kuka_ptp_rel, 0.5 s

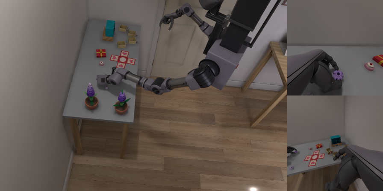R joints 21 42 99 73 -77 24, 551 -357 1003, -8 64 -77, 100 3 -8, 45, tips 15 5 124, 24 87 126, 5 44 74, -11 40 66, -27 37 59. L joints 37 2 44 11 -33 45, 730 251 797, 35 -54 -77, -80 -60 6, 17, tips 14 -22 124, 22 -65 126, 5 -44 70, -11 -40 62, -27 -38 56. Torso joints 460. Base. Camera -53 1222 2296, 23 -55 -80, -84 -53 11

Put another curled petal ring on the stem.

R: PTP_REL {A1 0.01, A2 0.05, A3 -0.03, A4 0.04, A5 0.00, A6 -0.03}
R: GRIP(44.9)
L: PTP_REL {A1 -11.19, A2 2.68, A3 32.81, A4 -9.89, A5 -21.62, A6 16.49}
L: GRIP(2.8)
L: SET_middle({middle_x 0.0, middle_y -0.1, middle_z -3.4})
L: SET_ring({ring_x -0.1, ring_y -0.9, ring_z -3.4})
L: SET_little({little_x -0.1, little_y -0.4, little_z -3.5})
